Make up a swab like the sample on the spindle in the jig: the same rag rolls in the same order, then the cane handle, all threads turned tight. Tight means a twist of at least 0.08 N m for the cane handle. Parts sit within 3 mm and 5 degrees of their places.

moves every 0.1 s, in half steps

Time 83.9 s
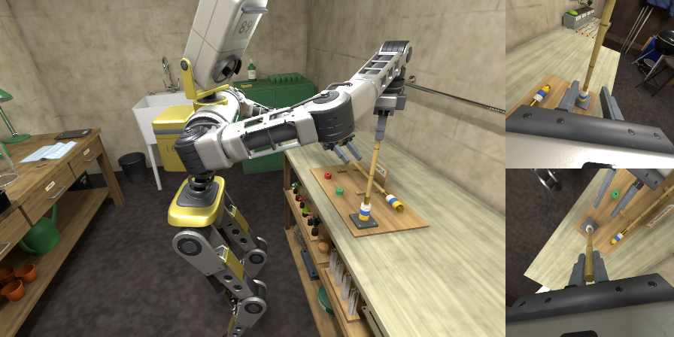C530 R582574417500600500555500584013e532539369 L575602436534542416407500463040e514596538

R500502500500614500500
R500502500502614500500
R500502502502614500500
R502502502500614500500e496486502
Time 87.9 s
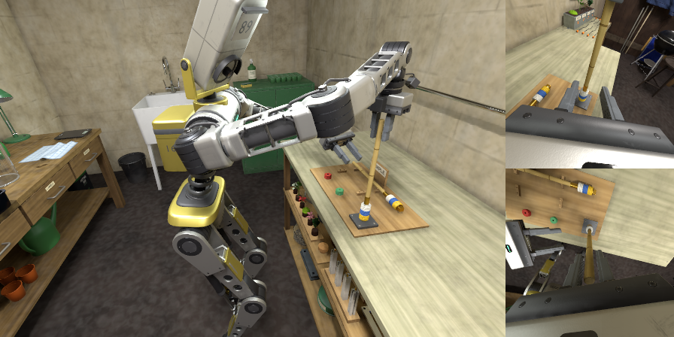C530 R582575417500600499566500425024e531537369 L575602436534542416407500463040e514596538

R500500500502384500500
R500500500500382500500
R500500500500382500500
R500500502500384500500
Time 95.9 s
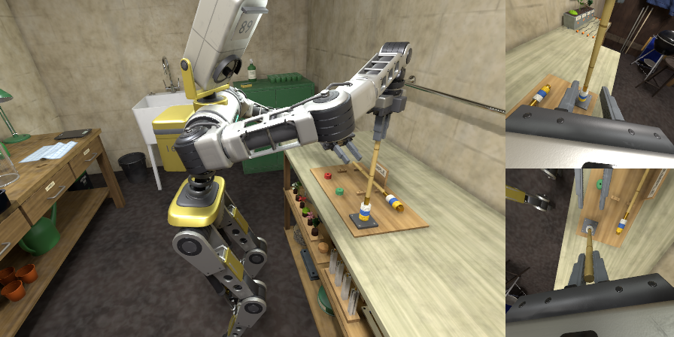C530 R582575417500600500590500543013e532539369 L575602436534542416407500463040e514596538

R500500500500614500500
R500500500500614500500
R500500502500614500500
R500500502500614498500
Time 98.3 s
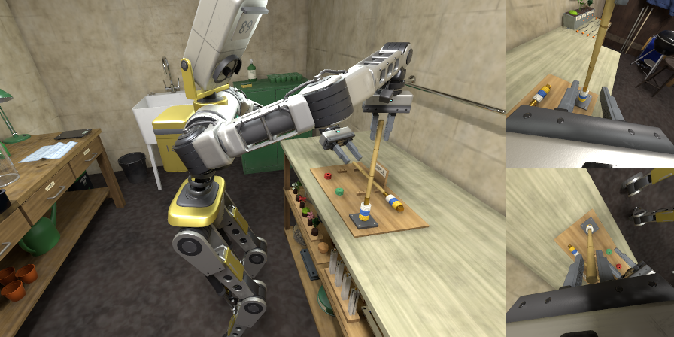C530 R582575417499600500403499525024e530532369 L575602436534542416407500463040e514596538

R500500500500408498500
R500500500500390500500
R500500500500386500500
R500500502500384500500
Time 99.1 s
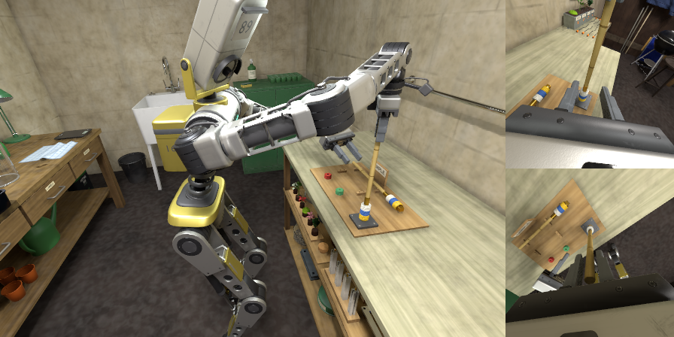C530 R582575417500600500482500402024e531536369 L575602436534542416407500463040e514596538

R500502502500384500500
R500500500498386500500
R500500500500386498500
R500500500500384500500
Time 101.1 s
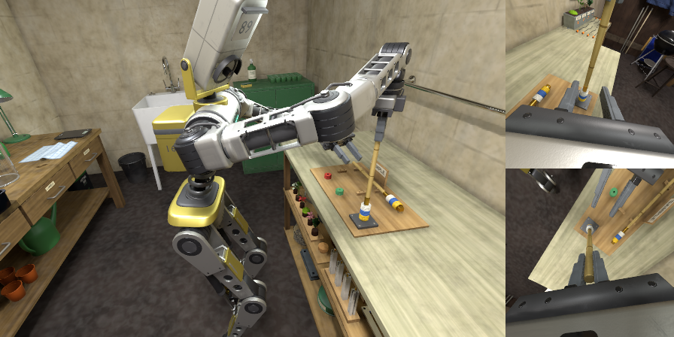C530 R582575417500600500568500573013e532539369 L575602436534542416407500463040e514596538

R500500500500612500500
R500500500502612500500
R500500500502612500500
R502500500500614500500
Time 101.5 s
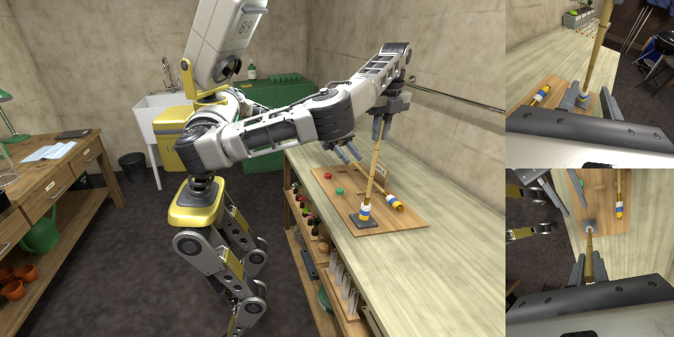C530 R582575417500600500600500497013e532538369 L575602436534542416407500463040e514596538

R502500502500614500500
R500500502500612498500
R500500500502612498500
R502500498502612498500
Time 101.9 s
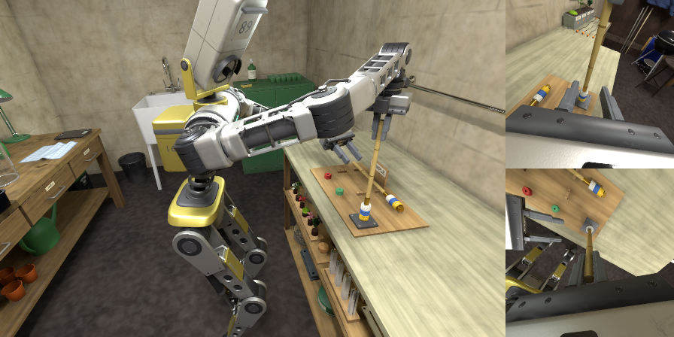C530 R582575417499600500571500430013e531537369 L574602436534542416407500463040e514596538

R502500500500612498500
R502500502500614498500
R502500500500614498500
R502500500500612498500
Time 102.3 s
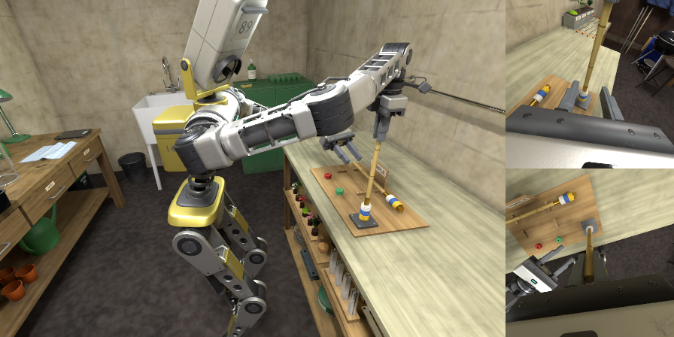C530 R582575417499600500493500400013e531536369 L575602436534542416407500463040e514596538

R500500500500612498500
R500500500500612498500
R502500500500612498500
R502500500500614498500
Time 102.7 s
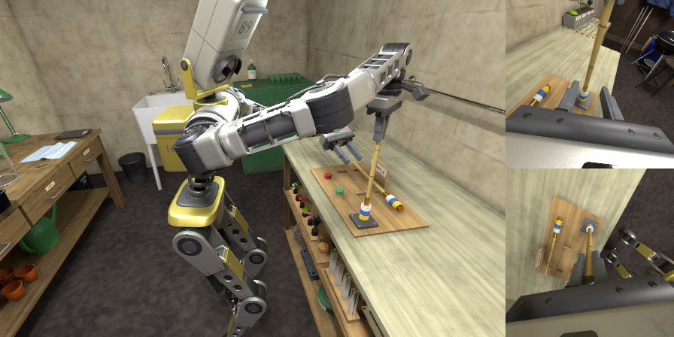C530 R582575417499600500421500439013e530535369 L575602436534542416407500463040e514596538

R502500500500614498500
R500500500500614500500e494484500
R500500502502606500500
R502500500500566498500
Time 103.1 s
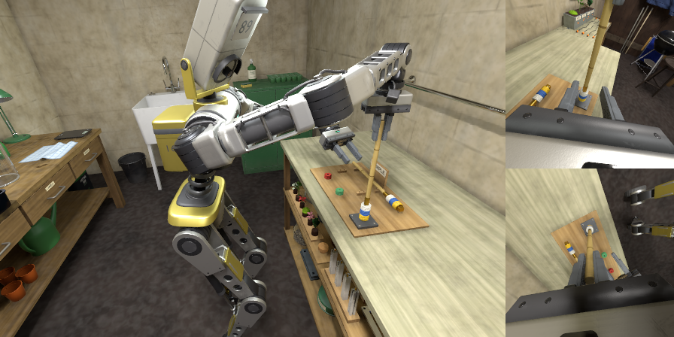C530 R582576417500600500401500517014e530532369 L575602436534542416407500463040e513596538

R502500500500524500500
hold
hold
hold
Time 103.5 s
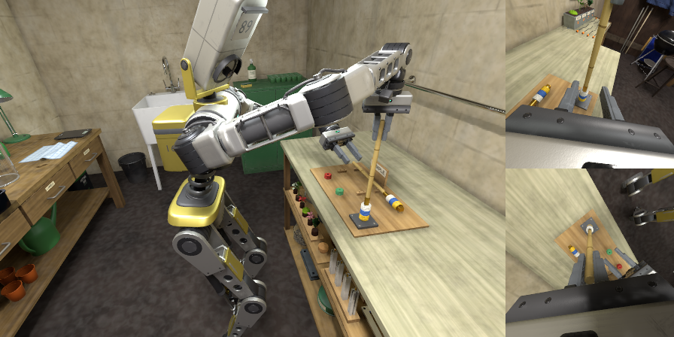C530 R582576417499600500404500527013e530532370 L575602436534542416407500463040e513596538

R500500500500502498523
hold
hold
hold
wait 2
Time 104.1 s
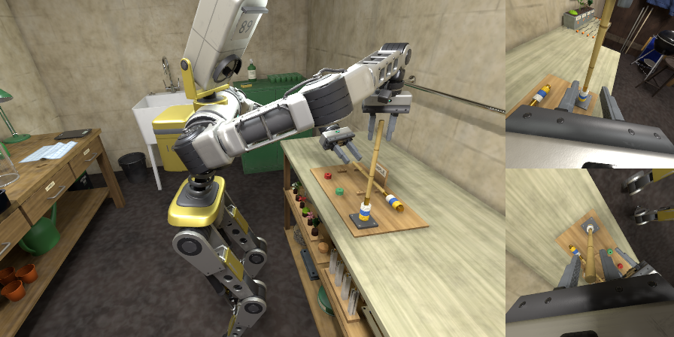C530 R582576417500600500404500528036e529531369 L575602436534542416407500463040e513596538

R500500500500500500464
hold
hold
hold
R500500500500500500500
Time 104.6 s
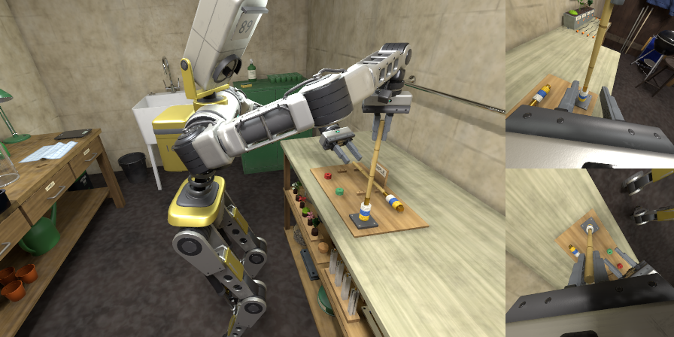C530 R582576417500600500404500528013e529532369 L575602436534542416407500463040e513596538

hold
hold
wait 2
R500500500500500500510
R500500500500500500509
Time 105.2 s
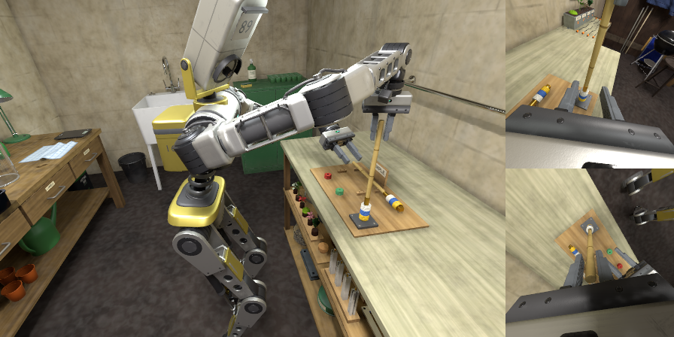C530 R582575417500600500404500528023e529532369 L575602436534542416407500463040e513596538

hold
hold
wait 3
R500500500500476500500
R500500500500430500500
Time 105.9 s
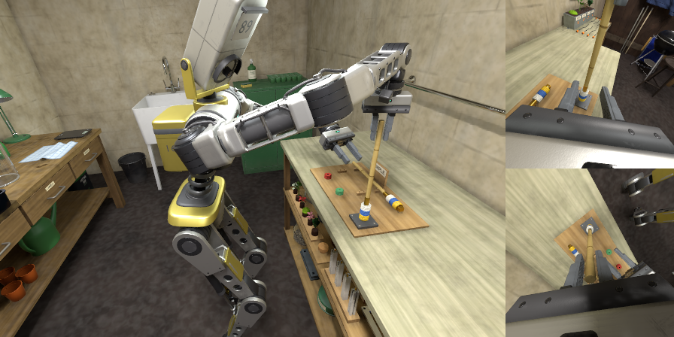C530 R582575418500600500402500521022e530532369 L575602436534542416407500463040e513596538

R500500500500400500500
R500500500500392500500
R500500498500390500500
R500500500500414500500
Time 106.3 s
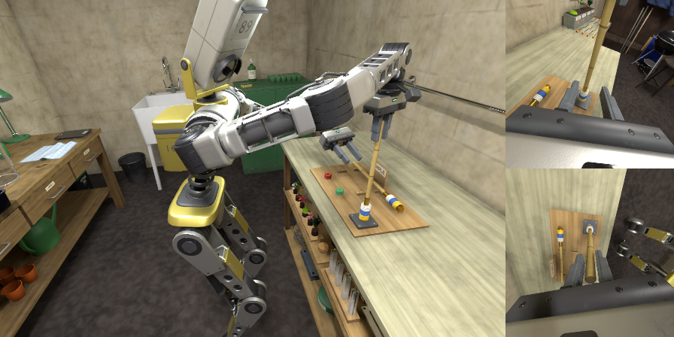C530 R582575417500600500416500445022e530534369 L575602436534542416407500463040e513596538

R500500500500460498500
R500500500500490498500
R500500500
hold
hold
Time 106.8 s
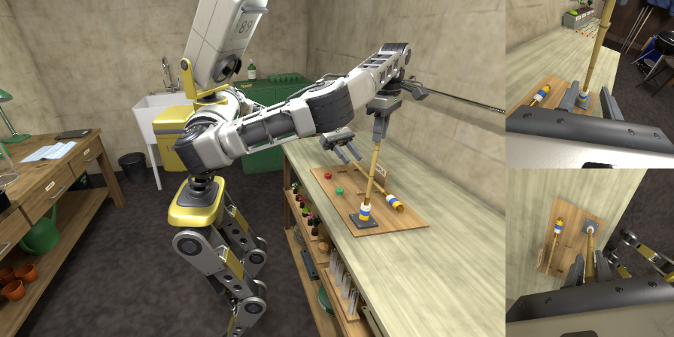C530 R582576417500600500428500431022e530534368 L575602436534542416407500463040e513596538

R500500502500500500478
hold
hold
hold
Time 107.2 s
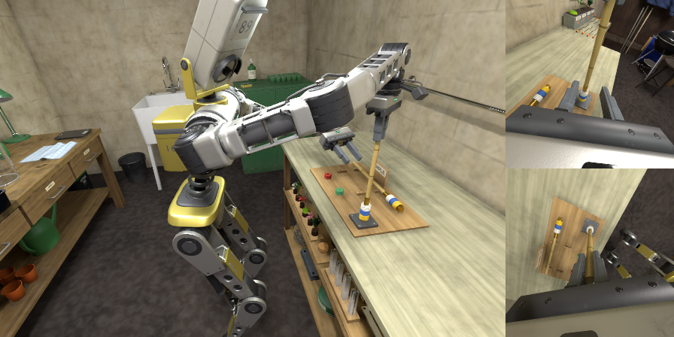C530 R582576418500600500428500431013e530534369 L575602436534542416407500463040e513596538

R502500500500500500500
hold
R500500500
hold
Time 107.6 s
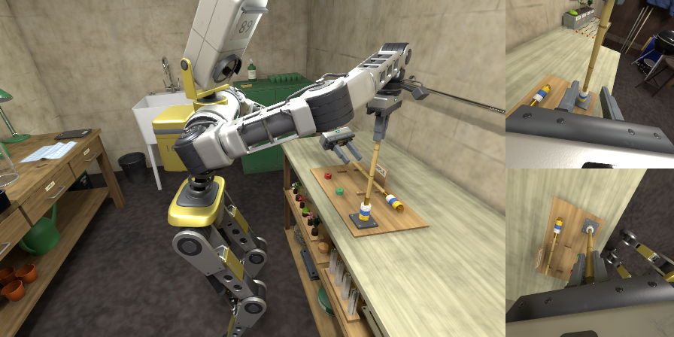C530 R582576418500600499428500431013e530534369 L575602436534542416407500463040e513596538

hold
hold
R500500500500508500500
R500500500500520500500
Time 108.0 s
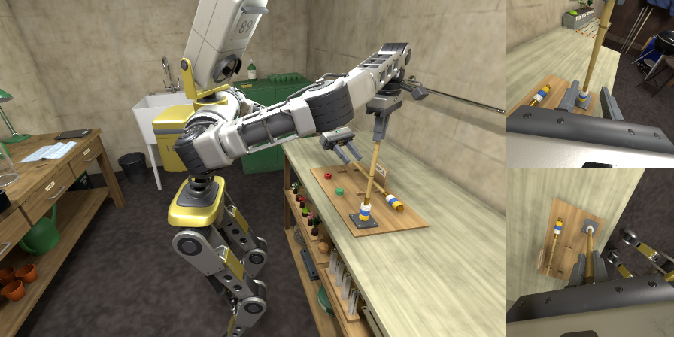C530 R582576418500600499425500434013e530534369 L575602436534542416407500463040e513596538

R500500500500528500500
R500500500500492500500
hold
hold
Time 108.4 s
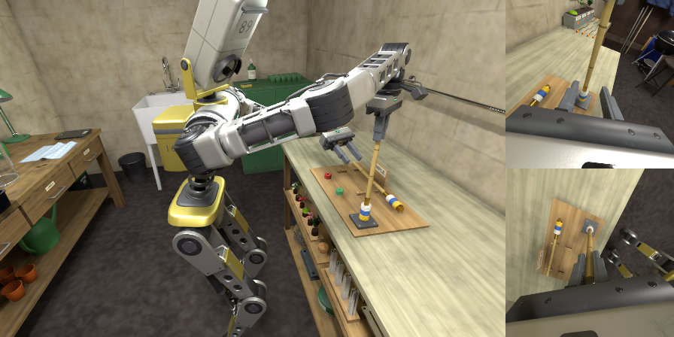C530 R582576418500600499426499433013e530534369 L575602436534542416407500463040e513596538

hold
hold
R500500500500500500510
R500500500500500500509
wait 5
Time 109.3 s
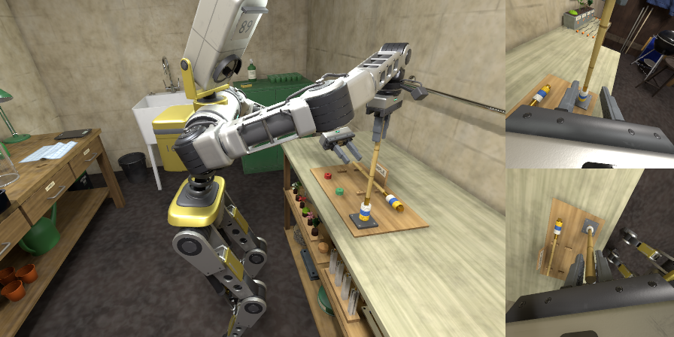C530 R582576417500600499426499433022e530534369 L575602436534542416407500463040e513596538

R500500500500498500500
R500500500500494500500
hold
hold
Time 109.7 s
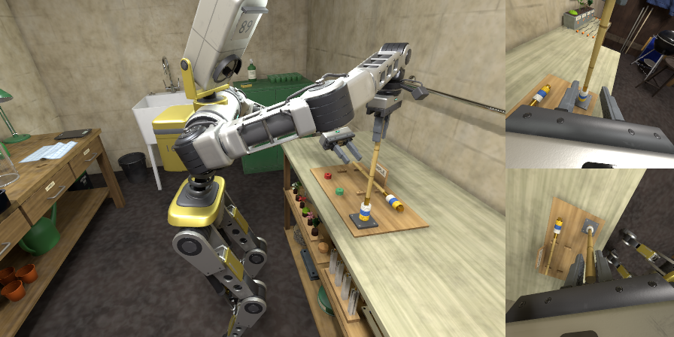C530 R582576417500600499428499431022e530534369 L575602436534542416407500463040e513596538

hold
hold
hold
R500500500500500500478
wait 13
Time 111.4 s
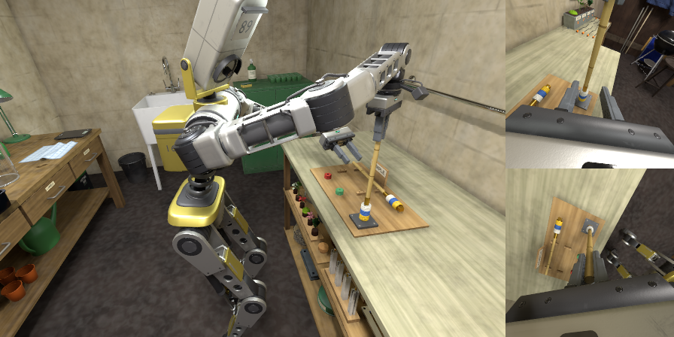C530 R582576417500600499428500431013e530534369 L575602436534542416407500463040e513596538

R500500500500504500500
R500500500500514500500
R500500500500520500500
R500500500500520500500
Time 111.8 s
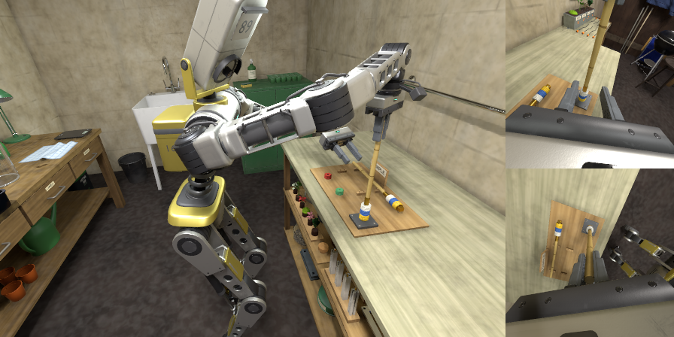C530 R582576417500600499421499439013e530534369 L575602436534542416407500463040e513596538

R500500500500520500500
R500500500500498500500
hold
hold
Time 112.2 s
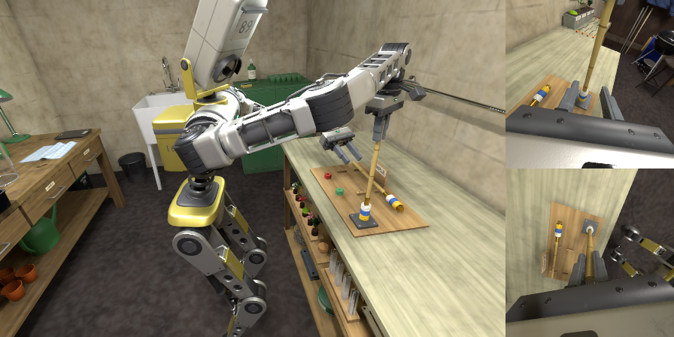C530 R582576417500600499420499439013e530534369 L575602436534542416407500463040e513596538

hold
hold
R500500500500500500510
R500500500500500500509
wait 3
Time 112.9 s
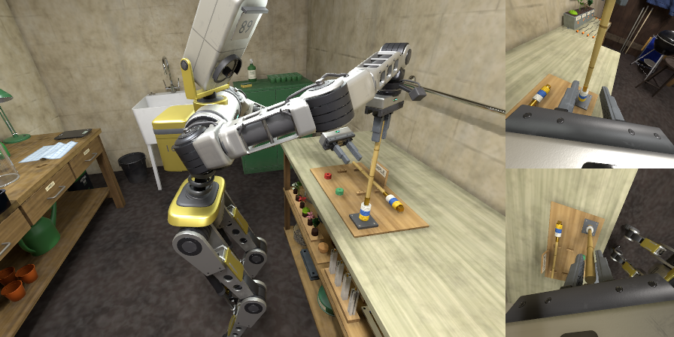C530 R582576417500600499420499439022e530534369 L575602436534542416407500463040e513596538

R514500482500500500514
R524500462
R516500444
R498500436
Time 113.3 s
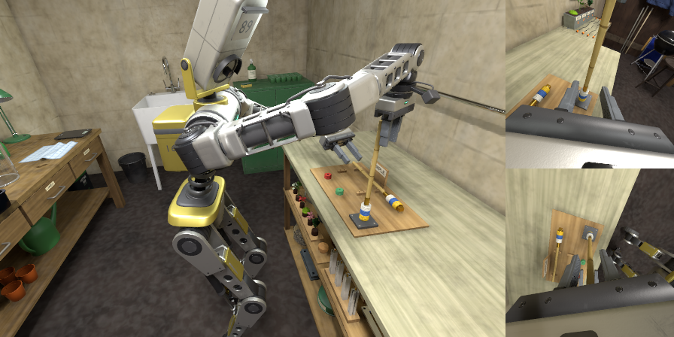C530 R585576407500600499420499439036e529535363 L575602436534542416407500463040e513596538

R476500440
R460500452
R460498464
R470498476
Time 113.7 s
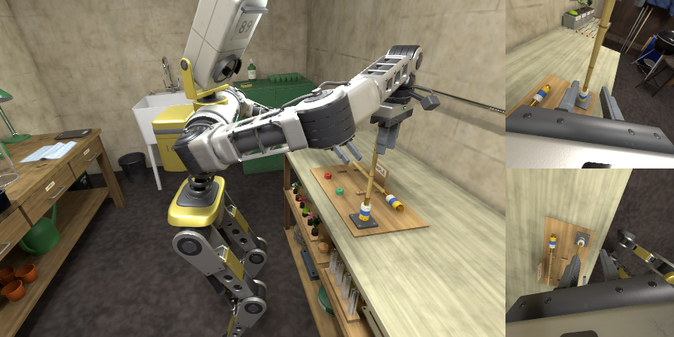C530 R578575399500600499420500439036e525535352 L574602436534542416407500463040e513596538

R484500488
hold
hold
hold
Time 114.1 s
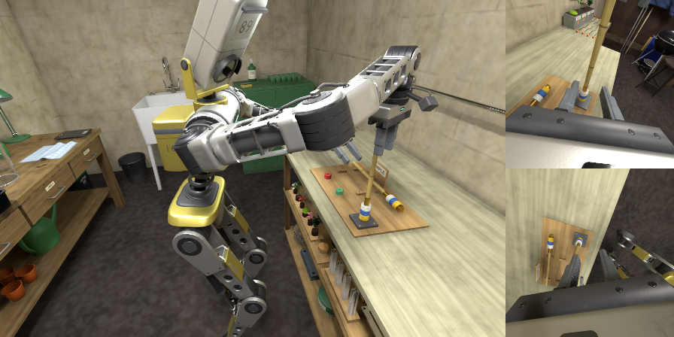C530 R576575398500600499420500439036e524535350 L575602436534542416407500463040e513596538

hold
hold
hold
hold
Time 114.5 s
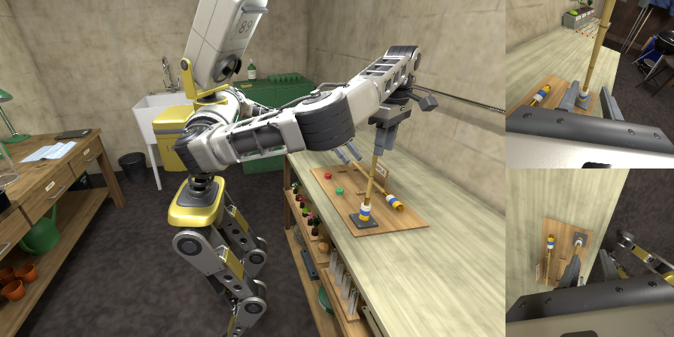C530 R576575398500600499420499439036e524535350 L575602436534542416407500463040e513596538

hold
hold
hold
hold
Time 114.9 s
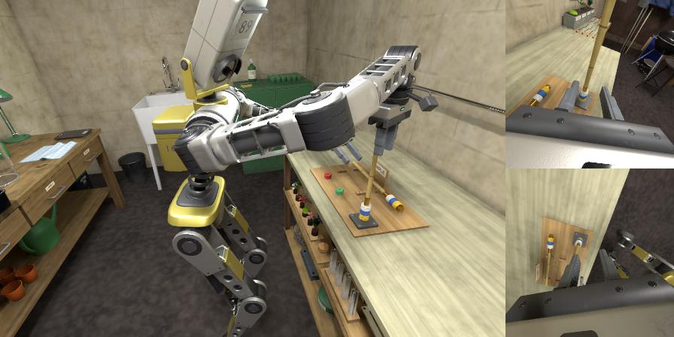C530 R576575398500600499420499439036e524535350 L575602436534542416407500463040e513596538

done
